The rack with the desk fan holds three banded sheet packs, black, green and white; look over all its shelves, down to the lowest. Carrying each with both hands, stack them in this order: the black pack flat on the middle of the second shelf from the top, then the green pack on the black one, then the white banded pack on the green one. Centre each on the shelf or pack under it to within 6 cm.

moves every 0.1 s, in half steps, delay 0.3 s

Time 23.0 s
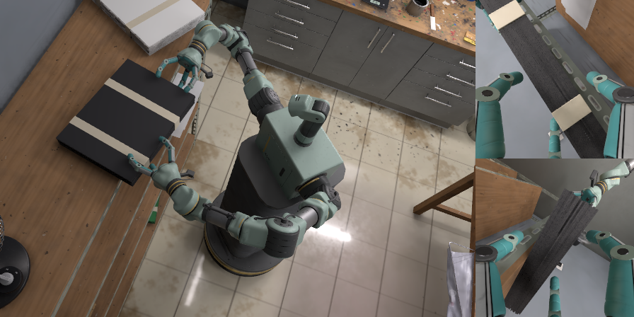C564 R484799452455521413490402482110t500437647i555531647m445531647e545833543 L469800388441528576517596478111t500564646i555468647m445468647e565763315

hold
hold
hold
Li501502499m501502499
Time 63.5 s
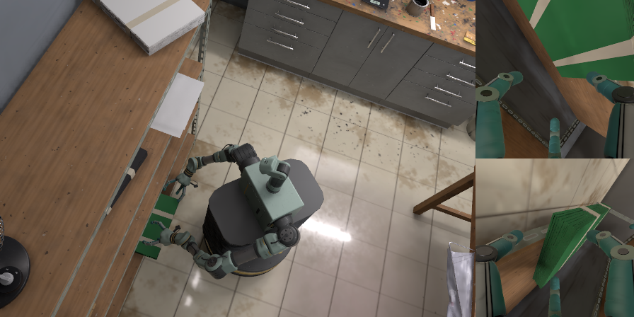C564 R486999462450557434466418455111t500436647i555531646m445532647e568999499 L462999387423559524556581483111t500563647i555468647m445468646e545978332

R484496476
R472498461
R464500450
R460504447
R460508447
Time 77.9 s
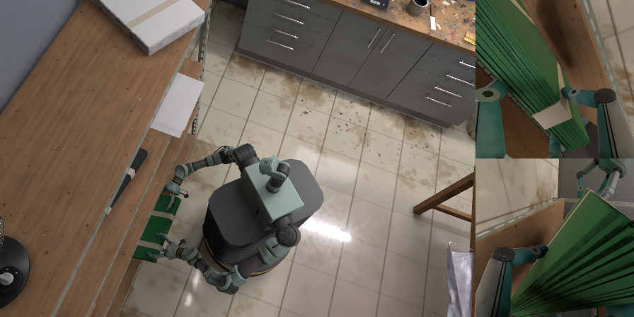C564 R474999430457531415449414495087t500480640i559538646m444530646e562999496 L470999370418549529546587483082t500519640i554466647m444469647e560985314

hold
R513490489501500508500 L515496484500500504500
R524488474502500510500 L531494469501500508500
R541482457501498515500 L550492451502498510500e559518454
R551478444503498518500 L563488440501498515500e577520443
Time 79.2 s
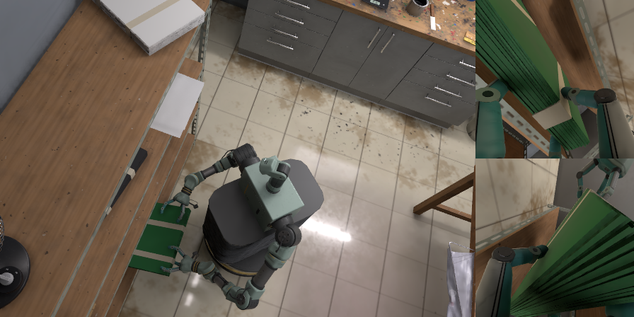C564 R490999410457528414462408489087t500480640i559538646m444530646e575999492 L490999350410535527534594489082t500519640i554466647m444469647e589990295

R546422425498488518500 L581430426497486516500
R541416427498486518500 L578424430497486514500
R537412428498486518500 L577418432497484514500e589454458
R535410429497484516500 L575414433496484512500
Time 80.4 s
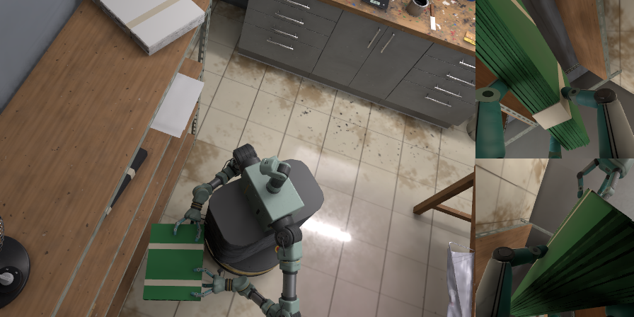C564 R509999375475521406485403483087t500480640i559538646m444530646e572999478 L525999317401516503516599495082t500519640i554466647m444469647e631972277

R500486496
hold
hold
hold
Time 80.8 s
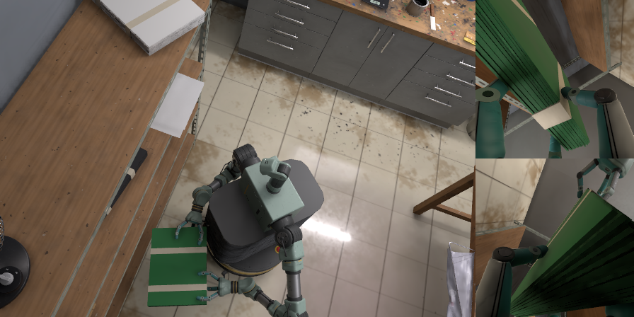C564 R511999371478520405488402482087t500480640i559538646m444530646e570999476 L529999314401514500514599496082t500519640i554466647m444469647e634969276

hold
R499490503e501494504 L500494500e493492498
R499484503e501488504 L500488500e493486498
R499476503e501480504 L500478500e495478498
R499466503e501472502 L501470502e497472499
R499458503e501462502 L501460502e497462499
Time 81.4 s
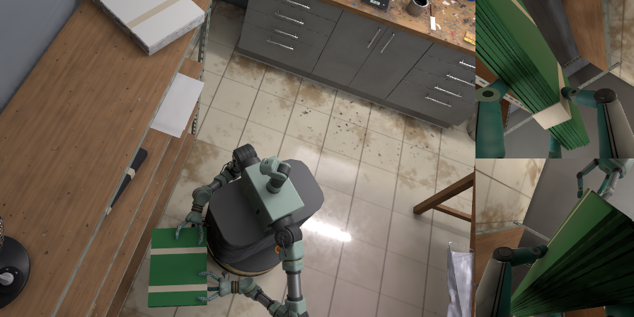C564 R511999371478520405488402482087t500480640i559538646m444530646e570999476 L529999313401514500514599496082t500519640i554466647m444469647e634968276

R499448503e501454502 L501450502e497454499
R499438503e502448499 L500442500e499446498
R499430503e501446497 L500434500e501440497
R499428503e501444497 L500430500e501440497
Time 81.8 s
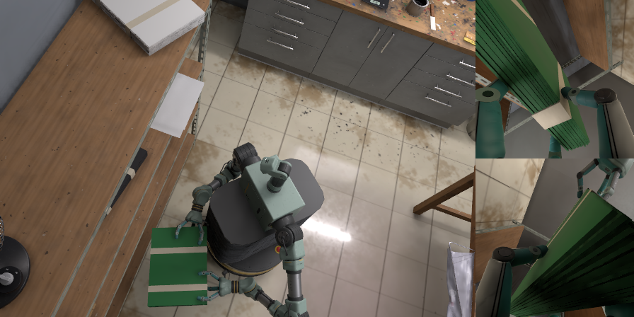C564 R511999371478520405488402482087t500480640i559538646m444530646e570999476 L529999313401514500514599496082t500519640i554466647m444469647e634963276

R499428503e499444498 L500432500e501440497
R499434503e500444500 L501436502e500442500
R499436503e500444500 L501440502e498444501
R499436503e503444501 L503440501e498444501
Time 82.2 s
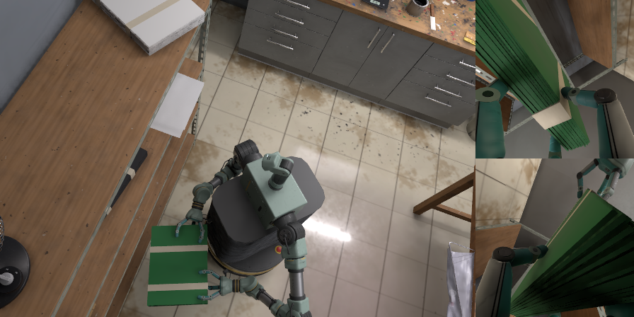C564 R511999371478520405488402482087t500480640i559538646m444530646e570999476 L529999313401514500514599496082t500519640i554466647m444469647e634953276

R501436502e502442499 L502440499e498442501
R501434502e502442499 L500438500e498442501
R499436503e503442501 L500440500e498442501
R499436503e502442499 L501440502e498442501
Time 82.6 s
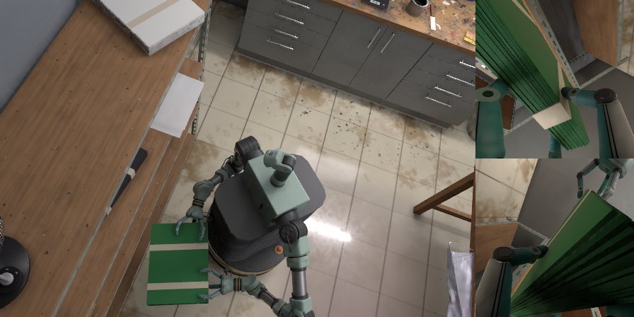C564 R511993371478520405488402482087t500480640i559538646m444530646e570999476 L529989314401514500514599496082t500519640i554466647m444469647e634944276

R499438503e503442501 L501442502e498444501
R499438503e501442502 L501442502e498444501
R499436503e501442502 L501440502e498442501
R501436502e503442501 L503440501e498442501
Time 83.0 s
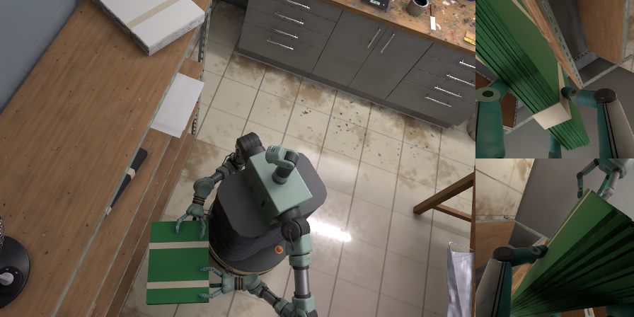C564 R511983371478520405488402482087t500480640i559538646m444530646e570992476 L529980313401514500514599496082t500519640i554466647m444469647e634935276

R501434502e502442499 L503438501e497440499
R501436502e502442499 L503440501e498442501
R499438503e502442499 L500442500e498444501
R499436503e502442499 L500440500e498444501
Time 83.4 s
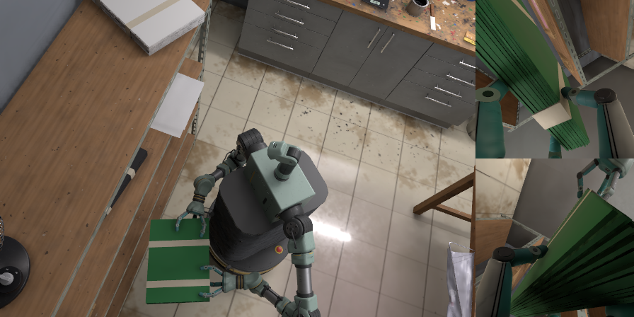C564 R511974371478520405488402482087t500480640i559538646m444530646e570983476 L529971313401514500514599496082t500519640i554466647m444469647e634926276

R499438503e502442499 L501440502e498444501
R499434503e502442499 L501438502e497442499
R499438503e503442501 L501442502e498444501
R499436503e503442501 L501440502e497442499
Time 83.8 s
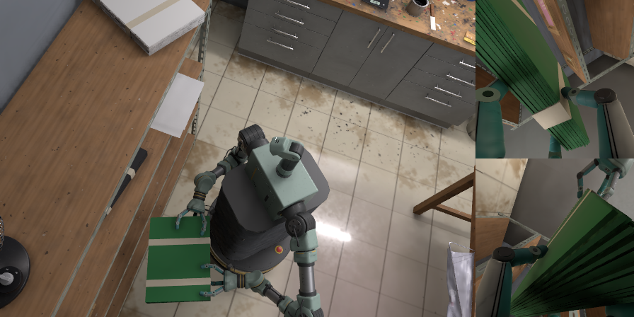C564 R511965371478520405488402482087t500480640i559538646m444530646e570974476 L529962313401514500514599496082t500519640i554466647m444469647e634917276

R499436503e503442501 L501440502e498442501
R501436504e503442501 L501440502e497442499
R501436504e503442501 L501440502e498444501
R501436504e502444499 L501440502e498442501
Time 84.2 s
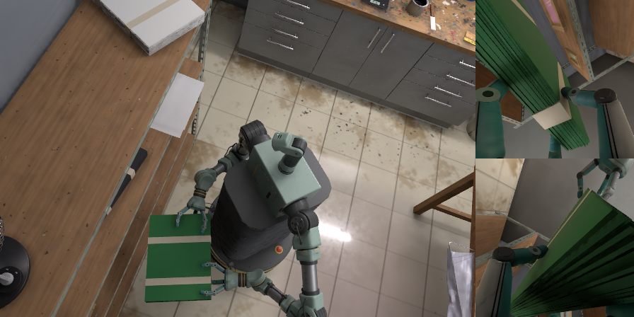C564 R511956371478520405488402482087t500480640i559538646m444530646e570964476 L529953313401514500514599496082t500519640i554466647m444469647e634907276

R499438503e500444500 L501442502e498444501
R499438503e500444500 L503442501e497444499
R499438503e500444500 L503442501e498444501
R499438503e500444500 L501442502e498444501
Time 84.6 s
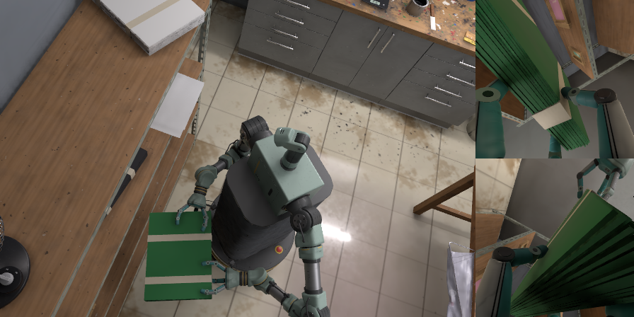C564 R511947371478520405488402482087t500480640i559538646m444530646e570955476 L529944313401514500514599496082t500519640i554466647m444469647e634898276

R499436503e500444500 L501440502e498444501
R499436503e500444500 L501440502e498444501
R499440503e502444499 L501444502e498444501
R501446504e503442503 L501450502e496448501
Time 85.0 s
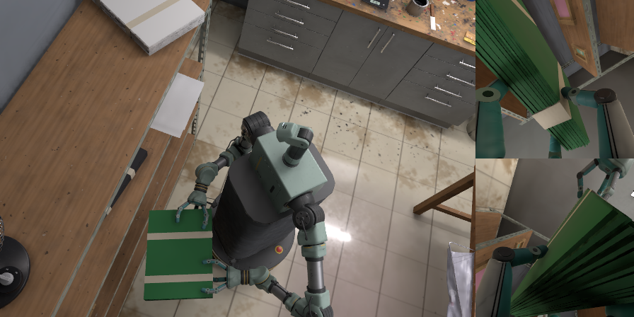C564 R511938371478520405488402482087t500480640i559538646m444530646e570947476 L529935313401514500514599496082t500519640i554466647m444469647e634889276

R501454504e503446503 L501458502e494454502
R501462504e503458503 L501466502e496464501
R499472503e503474501 L501476502e496476501
Re500488500
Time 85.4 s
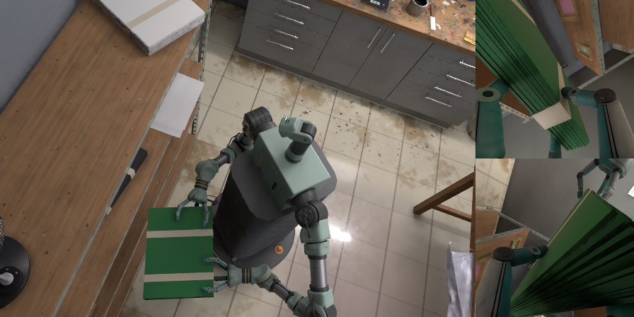C564 R511930371478520405488402482087t500480640i559538646m444530646e570938476 L528926313401514500514599496082t500519640i554466647m444469647e634881276

hold
hold
R500488504 L501492502
R495474504499502503500 L496478501
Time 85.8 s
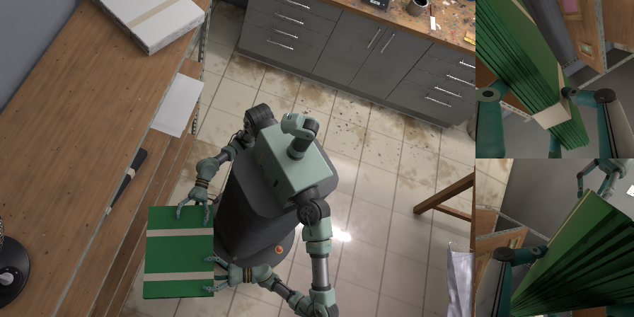C564 R511927371478520405488402482087t500480640i559538646m444530646e570934476 L529923313401514500514599496082t500519640i554466647m444469647e634878276

R489456504 L488462502
R482428505501504502500 L479438501499502498500
R476408505 L471418502501504497500
R471388507503504503500e428498468 L464402501503504497500
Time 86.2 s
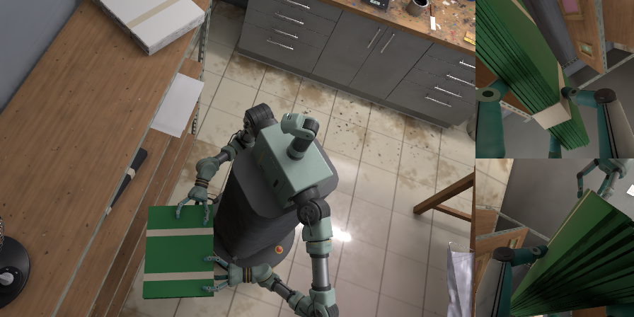C564 R510924371478521405488402482087t500480640i559538646m444530646e569934476 L528921313401514500514599496082t500519640i554466647m444469647e634877276

R468380506503504503500e406492465 L460392502504504499500
R465374509503506503500e388486464 L458388503504504499500
R463372510503506501500e378478461 L457386506504504499500
R460374513501506504500e371468464 L452386510502504499500
